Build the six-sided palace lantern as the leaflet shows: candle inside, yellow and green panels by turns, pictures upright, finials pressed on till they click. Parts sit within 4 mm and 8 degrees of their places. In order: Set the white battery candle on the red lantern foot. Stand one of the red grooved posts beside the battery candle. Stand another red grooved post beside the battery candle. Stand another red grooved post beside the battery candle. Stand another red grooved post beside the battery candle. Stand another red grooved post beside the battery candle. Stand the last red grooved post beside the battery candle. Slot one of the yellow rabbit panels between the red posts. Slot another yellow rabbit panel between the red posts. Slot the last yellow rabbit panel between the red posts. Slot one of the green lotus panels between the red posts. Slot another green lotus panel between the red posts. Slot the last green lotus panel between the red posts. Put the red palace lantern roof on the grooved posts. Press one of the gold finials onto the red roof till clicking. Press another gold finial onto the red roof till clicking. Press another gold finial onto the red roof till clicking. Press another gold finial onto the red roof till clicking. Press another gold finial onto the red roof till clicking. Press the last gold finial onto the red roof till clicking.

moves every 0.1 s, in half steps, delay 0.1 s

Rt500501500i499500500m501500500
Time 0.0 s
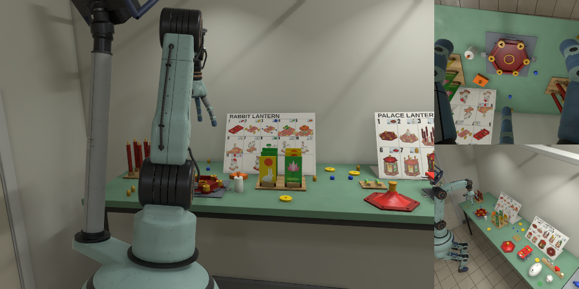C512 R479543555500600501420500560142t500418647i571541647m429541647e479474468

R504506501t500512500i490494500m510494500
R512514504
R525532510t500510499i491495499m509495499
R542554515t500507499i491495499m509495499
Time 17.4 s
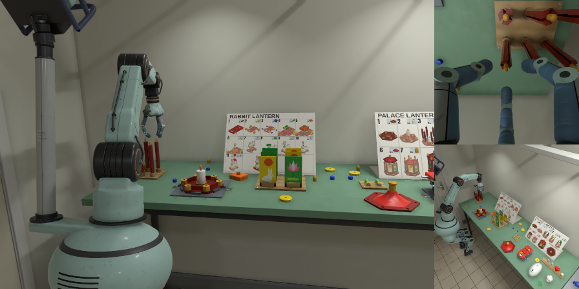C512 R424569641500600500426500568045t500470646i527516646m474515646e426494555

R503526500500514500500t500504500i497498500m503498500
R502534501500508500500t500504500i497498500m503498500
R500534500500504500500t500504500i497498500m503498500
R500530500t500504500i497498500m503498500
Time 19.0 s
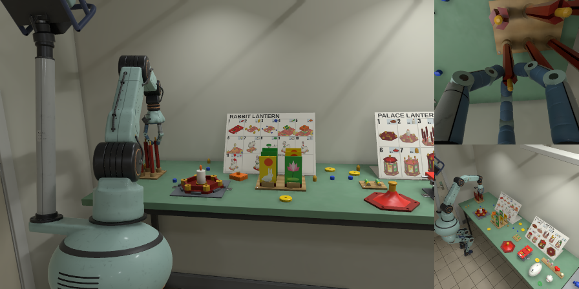C512 R425577641500600500433500574016t500487646i516509646m486507646e427495556

R525442481
R543456465500498500500m507498497
R561474449
R572484437500498500500
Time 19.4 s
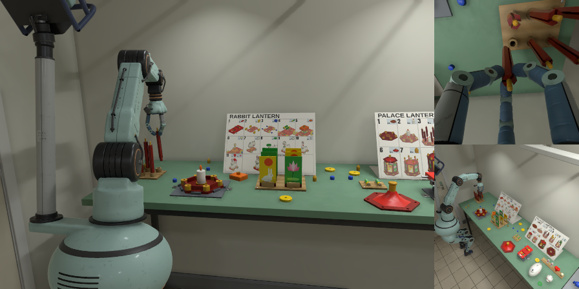C512 R430565636500600500433500574015t500487646i516509646m486507645e429490551

R577490434500496500500t500506497i490494495m509497496
R576492435t500507497i489494495m510496496
R576494435498498499500t500508496i488493494m511496495
R579492432498496499500
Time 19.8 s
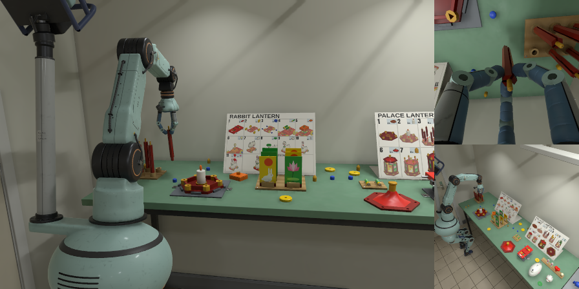C512 R446562622500600501431499572015t500487646i516509646m487507646e433482538

R576492435t500507496
R577492434498496499500
R576494435
R576492435498498499500
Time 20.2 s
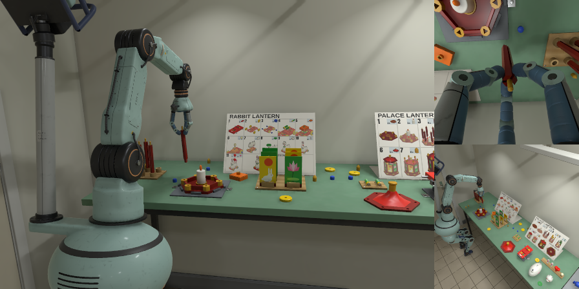C512 R463561607500600501429499570014t500488645i516509646m487508646e436477528

R577492434498496499500
R576496435
R576506435498498499500
R574518438498498499500
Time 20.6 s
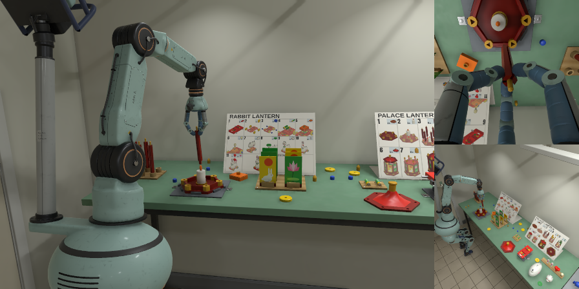C512 R480560593500600500427500569014t500488645i516508646m487508646e437474521

R565532447498498499500i487493493
R552542457498498499500
R536536470
R523524480
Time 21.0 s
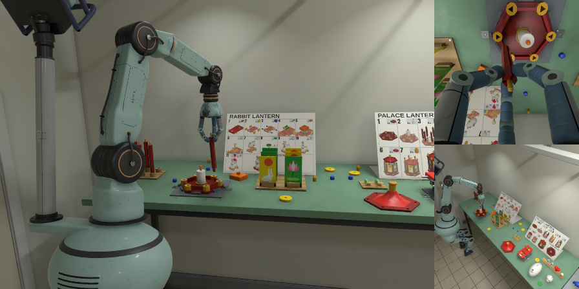C512 R494566581500600500426500568014t500488645i516508646m487508646e440474520

R513516487t500505498i489495495m509497496
R505508494t500504499i490496496m507498497
hold
R500500500
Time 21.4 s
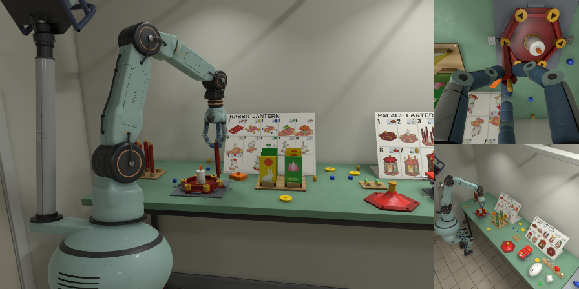C512 R497570578500600500426500568015t500487646i516509646m487508646e441475520

Ri490495495
hold
hold
R501502498
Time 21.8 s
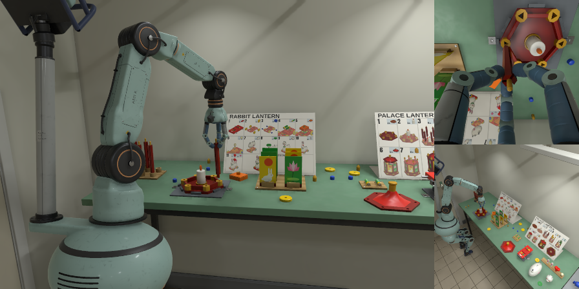C512 R497570578500600500426501568015t500487646i516509646m487508646e441475520

R501504496
R501506493500502500500
R499506494
R501508496
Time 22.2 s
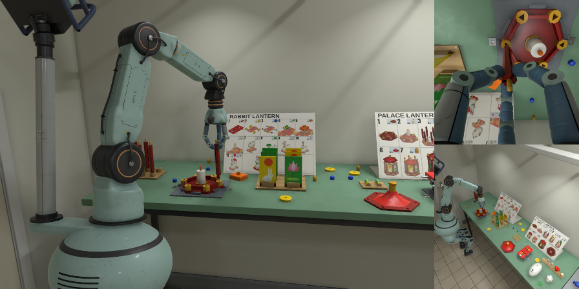C512 R497571577500600500427501568015t500487646i516509646m487508646e441474520

R501508498
R500508500
R500508500
R500508500
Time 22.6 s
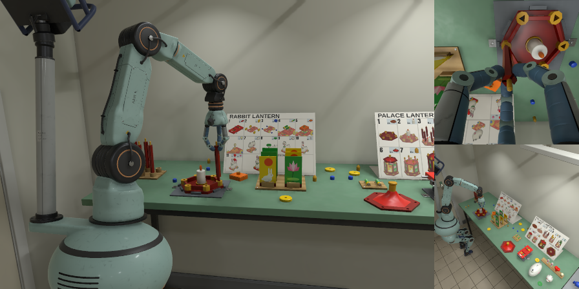C512 R497573576500600500427501568015t500487646i516509646m487508646e441475521

R500508500
R502510501499500502500
R506510502498500506500
R508508503498500506500
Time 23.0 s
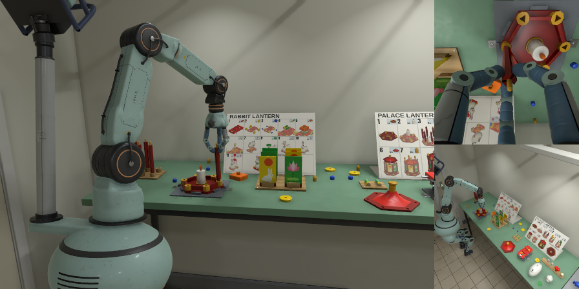C512 R498575576499600499427500568015t500487646i516509646m487508646e442475521

R508508503496500505500
R505510504
R503510502
hold
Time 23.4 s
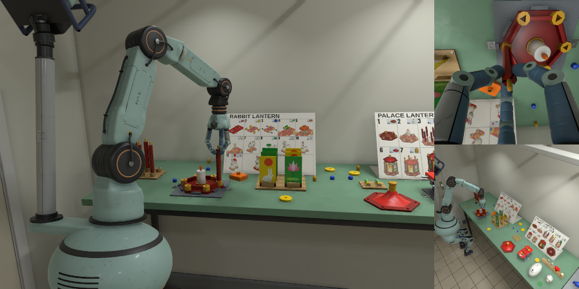C512 R499577577496600497427499568015t500487646i515509646m487508646e445477524

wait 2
Rt501504498m506499498
R500502500t500502499i495498498m503499499
Rt500499500i501500500m500500499
Rt500498500i502501500m498501500
Rt500496500i504502500m496502500
R500500500t500486500i510506500m489506500
R500498500t500485500i510506500m489506500
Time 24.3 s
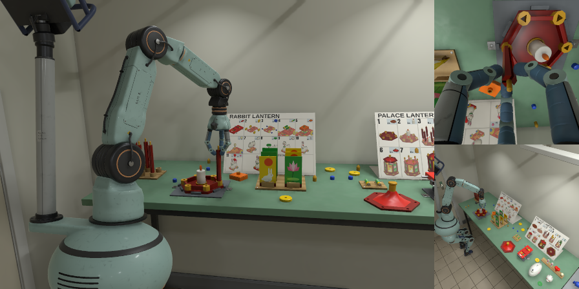C512 R499577577496600497427499568020t500485646i518510646m484509646e446477524

R500488500i506504500
R499474502500502500500m496502501
R493454502500506500500
R484442508500512500500
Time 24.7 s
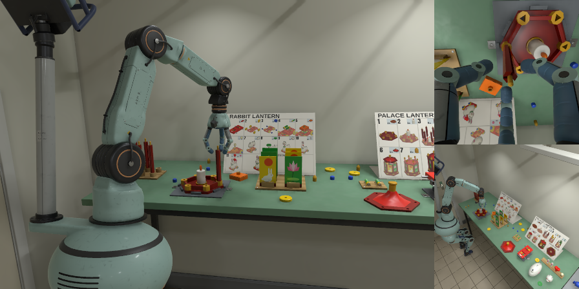C512 R499575577496600497427499569044t500470646i526515646m474515646e445477524

R461452520500516500500
R437470535500520500500
R420488544500524500500
R412498548500530500500
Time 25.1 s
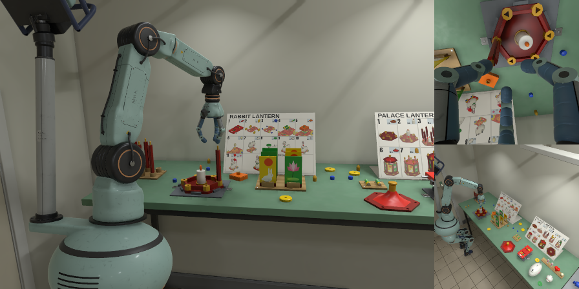C512 R491565582496600498436499577045t500470646i526515646m473515647e440474521

R406502548501534498500
R407504547501534498500
R410504546502534501500
R412504548502536501500
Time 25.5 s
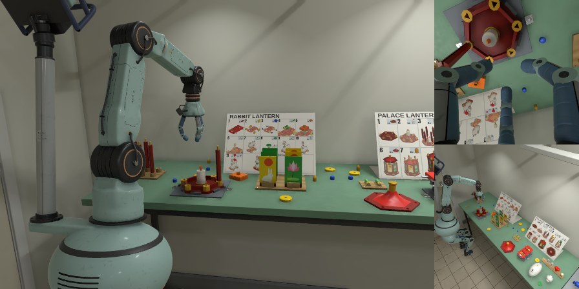C512 R471565592498600499456500590045t500470646i526515646m473515647e435474520

R412502548501538498500
R413502546501536498500
R410504546502536501500
R412504548500536500500
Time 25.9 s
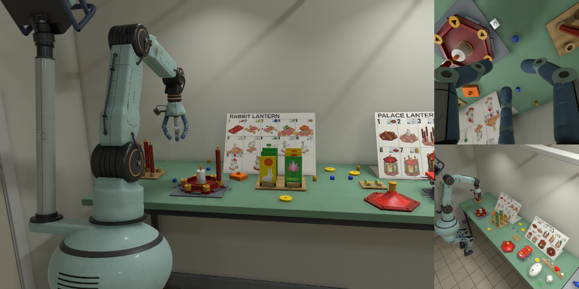C512 R451565602499600500482500598045t500470646i526515646m473515647e433474523

R412504548500536500500
R405504550500536500500
R406504548500532500500
R408506550500528500500
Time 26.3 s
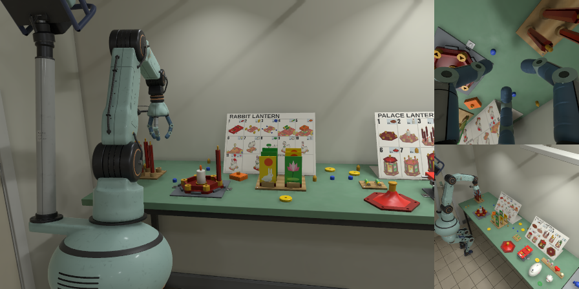C512 R432566613500600499510501600045t500470646i526515646m473515647e429477531

R417510544502524501500
R426512539502520501500
R442510531502514501500
R461506520502508501500
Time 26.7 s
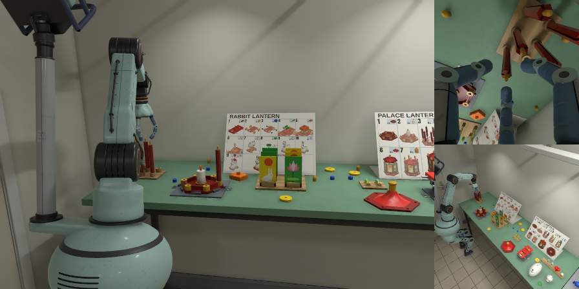C512 R412568624500600499529501596045t500470646i526515646m473515647e423484542

R479504511
R491502505
hold
hold
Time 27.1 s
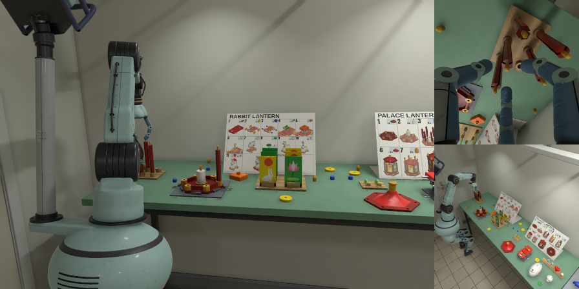C512 R407569626500600500532500595045t500470646i526515646m473515647e422485544

hold
R500508500500502500500t500504500i496498500m505498500
R500516500500504500500
R500528500500504500500t500504500i496498500m505497499
R500534500t500504500i496498500m505497499
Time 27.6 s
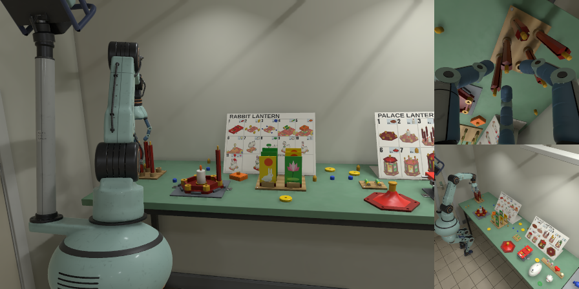C512 R407570626500600500533500594039t500473646i524514646m476514647e422485544

R500534500t500504500i496498500m504497500
R500530500t500504500i496498500m504498500
R500520500t500504500i496498500m504498500
R500512500t500504500i496497500m504498500
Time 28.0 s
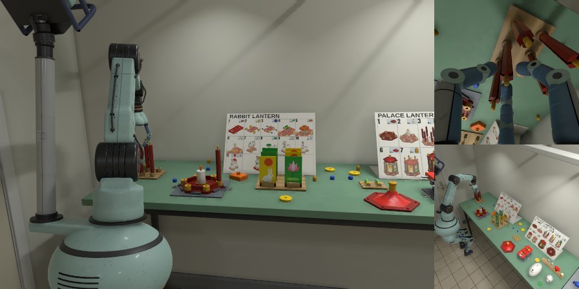C512 R407578626500600500534500594027t500478646i519511646m482510646e422486546

Rt500504500i496497500m504498500
Rt500504500i496497500m504498500
Rt500504500i496498500m504498500
Rt500504500i496498500m504498500
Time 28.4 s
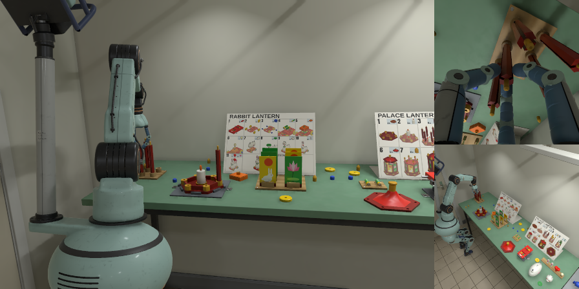C512 R407579626500600500534500594018t500483646i515509646m486508646e422487546

Rt500501499i497498498m503498498
R500500500t500505497i492495495m507495495
R500490500t500508496i488493493m512493493
R501476498t500509496
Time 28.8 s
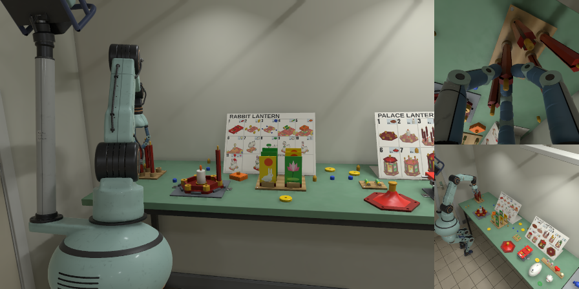C512 R407579626500600500534500594015t500484646i513507646m487507646e422487546

R502452497
R506434489500498500500
R515442468498494499500
R528462448498492499500
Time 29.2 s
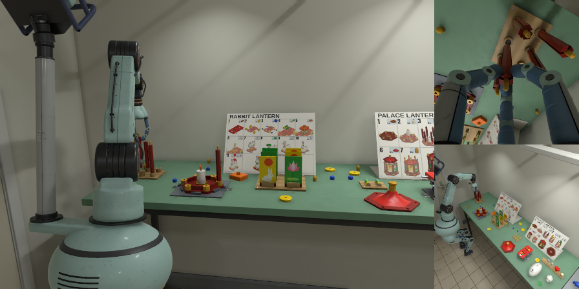C512 R408568624500600500533500594014t500484646i513507646m487507646e422484543

R544480431500488500500
R556492422500484500500
R566498419498482499500
R572500424497480500500
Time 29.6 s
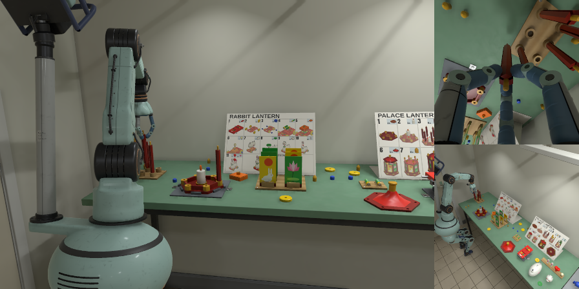C512 R418564609500600501523499597014t500484646i513507646m487507646e426476528

R577500431499478502500
R581500436498478499500
R585500440498478499500
R589500445498476499500
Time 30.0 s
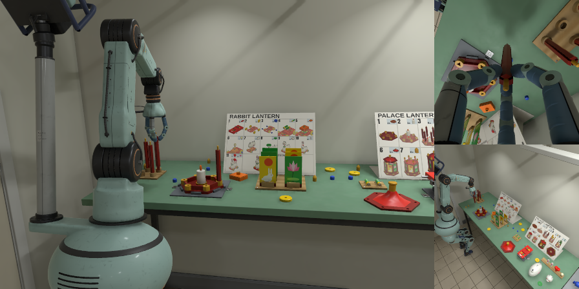C512 R436564594499600500506500600014t500484646i513507646m487507646e429471514

R592500448498476499500
R594498449498478499500
R594498449498478499500
R595500450498478499500
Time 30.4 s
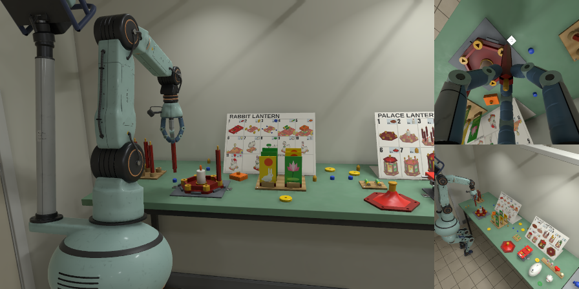C512 R455564582499600500489500599014t500484646i513507646m487507646e428470507

R595502450500480497500
R592504450500482497500
R582512450498484499500
R570520456498488499500
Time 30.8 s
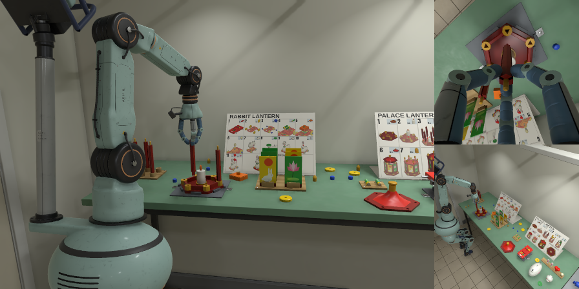C512 R477565569499600500473499596014t500484646i513507646m487507646e428469506

R554522466500492497500
R536520477
R517514488498498499500
R509508495
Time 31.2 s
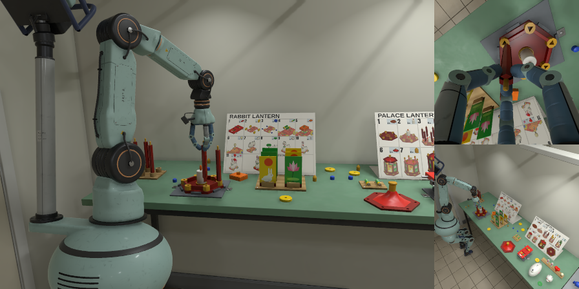C512 R485570564499600500470500595014t500484646i513507646m487507646e430470508

hold
hold
hold
hold
R498504499
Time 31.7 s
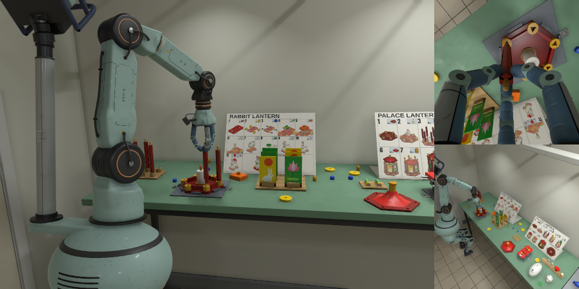C512 R486570563500600500469500595014t500484646i513507646m487507646e430470509

R500508497
R500508497
R500508497
R500510500
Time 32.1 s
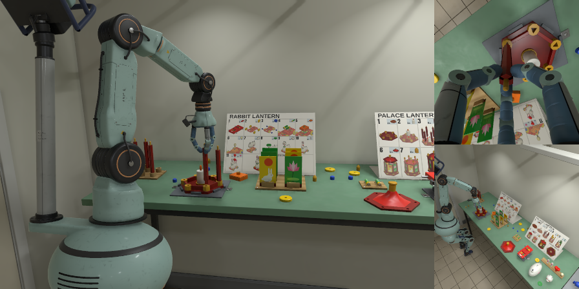C512 R485571563500600500469500595014t500484646i513507646m487507646e430470509

R500510500
R500508500
R500508500
R500510500
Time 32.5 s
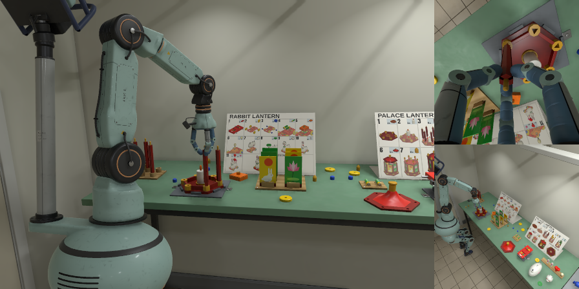C512 R485574563500600500469500595014t500484646i513507646m487507646e431470510

R500510500
R500510500
R500508500
R500508500
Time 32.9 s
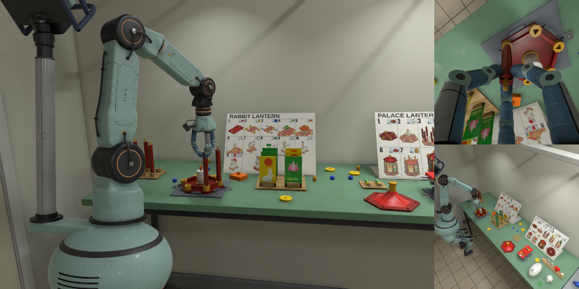C512 R485576563500600500469500595014t500484646i513507646m487507646e432470510

R500508500
R500506500
hold
hold
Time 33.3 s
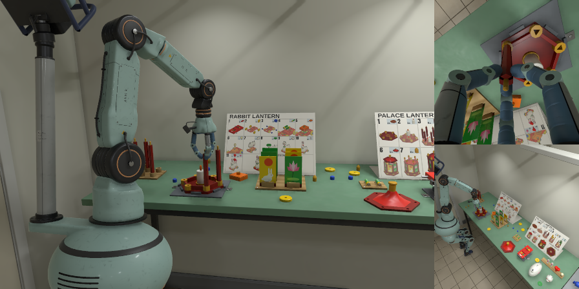C512 R485577563500600500469500595016t500483646i514507646m487507646e432471511

Rt500507497i492496496m508496496
Rt500502499i497498499m503498499
Rt500499500i501500500m499500500
Rt500497500i503502500m497501500
Rt500495500i504503500m496503500
R500498500t500485500i513508500m487508500
R500488500t500488500i511506500m489507500
R499474502t500493500
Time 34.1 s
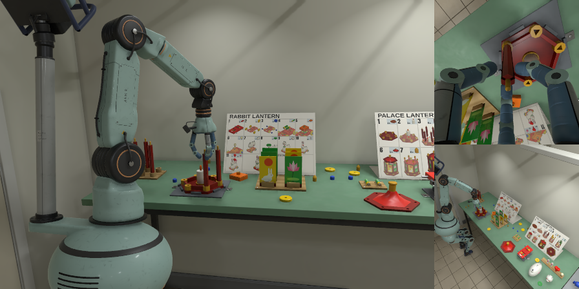C512 R485577563500600500469500595035t500473646i522512646m479512646e432471511

R492454507500502500500
R482440516500504500500
R462454536500504500500
R441478556500506500500
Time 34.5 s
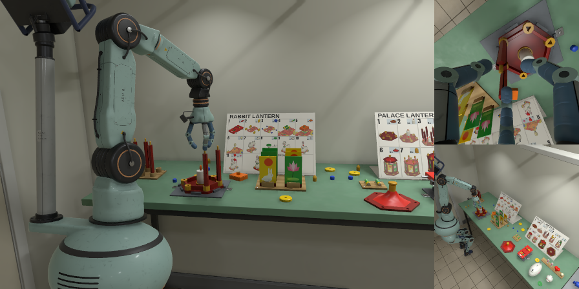C512 R483566566500600500471500596045t500469646i527515646m474515646e429470508

R426494569500508500500
R423502572500508500500
R419504574502508501500
R418504575502510501500
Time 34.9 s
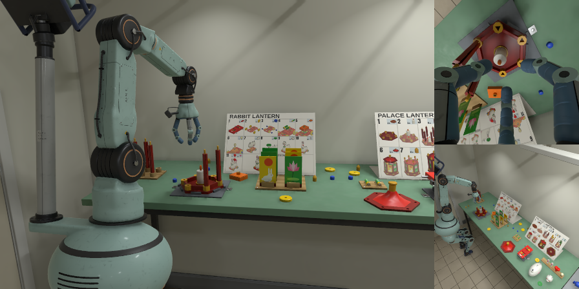C512 R467565580501600499477501597045t500469646i527515646m474515646e429470509

R418506575502510501500
R419506577502510501500
R421506575500510503500
R419506574500510503500
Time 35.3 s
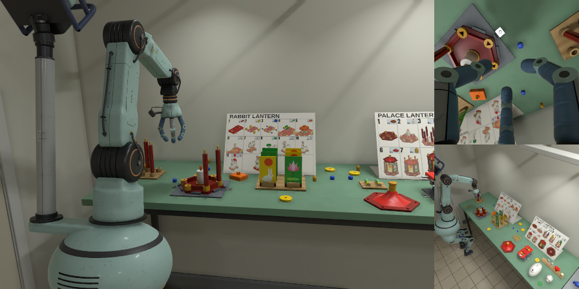C512 R449566597501600499484501599045t500469646i527515646m474515646e431472517

R418506575502508501500
R419506574502508501500
R424510570502506501500
R432512564502506501500
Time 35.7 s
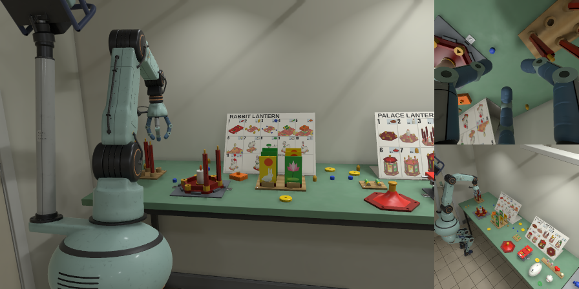C512 R432567613501600499490501600045t500469646i527515646m474515646e430477530

R448510550
R464508533
R478506518
R490502510
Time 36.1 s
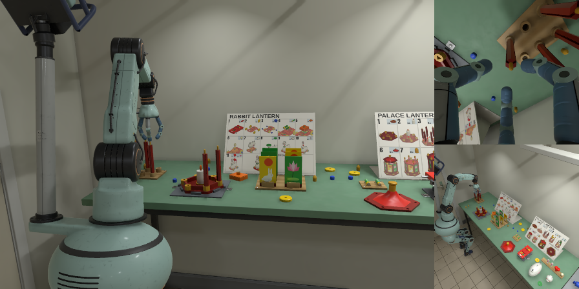C512 R421569623501600499493501600045t500469646i527515646m474515646e427482540

hold
hold
hold
R500508500502506501500t500504500i496498500m504498500
R500518500502512501500
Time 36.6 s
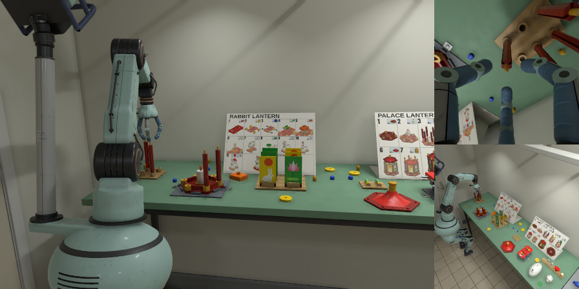C512 R421569623500600500493500600045t500470646i527515646m474515646e426483540

R502526501500512500500t500504500
R502532501t500504500i496498500m504498500
R500534500500504500500t500504500m503498500
R501530498t500504500i496498500m503498500
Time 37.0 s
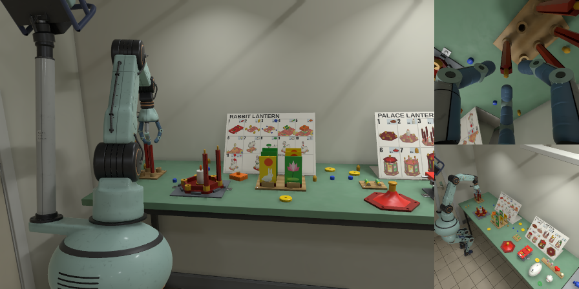C512 R421574624500600500500500600036t500475646i523513646m478513646e426483542

R501522498500500500500t500504500i496498500m504498500
R500514500t500504500i496498500m504498500
Rt500504500i496498500m504498500
Rt500504500i496498500m504498500
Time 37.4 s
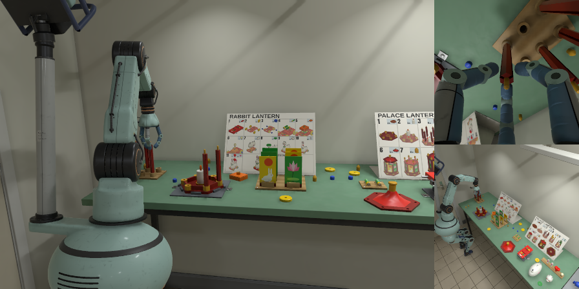C512 R421579623500600500500500600025t500480646i518510646m482511646e426484543

Rt500504500i496498500m504498500
Rt500504500i496498500m504497500
Rt500504500i496498500m504497500
R500498500t500502499i497498498m503498498
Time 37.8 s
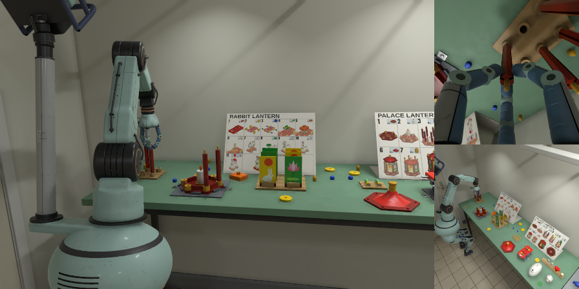C512 R421579623500600500500500600017t500484647i514508647m486508647e426484543

R500490500t500505497i492495495m508495495
R500476500t500509495i488493493m512493493
R504454498
R511438496500498500500m511494494
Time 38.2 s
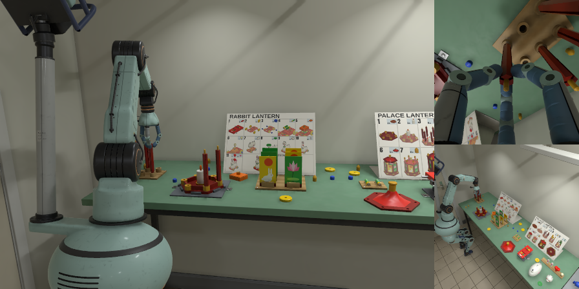C512 R421577623500600500500500600014t500485646i513508646m487507646e426484542

R530444488500496500500
R550460481500494500500
R575480472500492500500
R590494466500490500500
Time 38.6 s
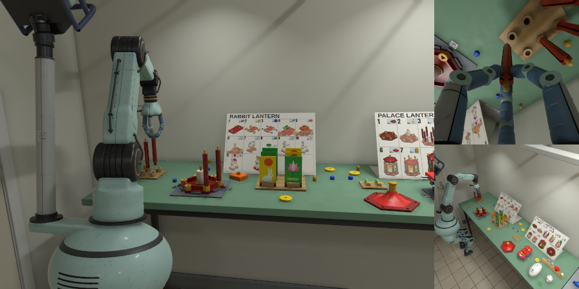C512 R427565621500600500498500600014t500485646i513508646m487507646e428480537

R595498463498488499500
R596500461498486499500
R598500463498486499500
R595500463500486500500
